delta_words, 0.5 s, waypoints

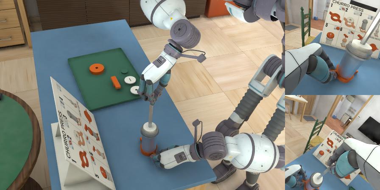R 56 773 841, -8 99 -6, -84 -10 -53, 0, tips 20 48 153, 35 65 155, 9 66 153. L 84 1046 794, -46 70 55, 77 0 64, 0, tips 22 -47 153, 24 -70 154, 8 -56 78. Base. Camera 1065, 2 67 74, 100 -3 0

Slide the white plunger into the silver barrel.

R right 1 down 61 near 1t502510497i498492497m500496498 L up 1t501491497i502510497m500500500 B500500500
